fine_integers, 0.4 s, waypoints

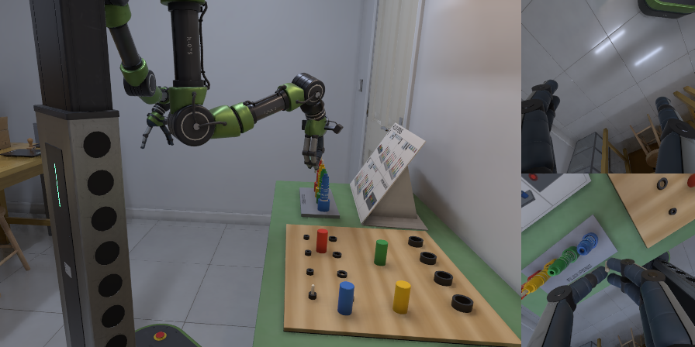R 449 -332 170, -4 -4 -100, -98 -19 5, 0, tips 0 -9 145, 12 7 147, -12 5 146. L 442 593 98, 0 0 -100, -100 0 0, 126, tips 0 75 145, 12 -74 147, -12 -74 147. Base. Camera -451 -983 433, 69 68 -26, 70 -71 2
44902,-33181,17044,23854,-19629,-113,0,0,-925,14526,1152,703,14692,-1151,549,14573,44231,59334,9801,22197,-22198,-16,12610,0,7519,14542,1151,-7410,14652,-1152,-7410,14652,0,0,0

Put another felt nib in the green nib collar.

53601,-30167,17246,24030,-19370,-121,0,0,-832,14495,1152,404,14585,-1151,518,14559,44215,59363,9781,22206,-22205,-5,12610,0,7519,14542,1152,-7410,14652,-1152,-7410,14652,-3,9,4
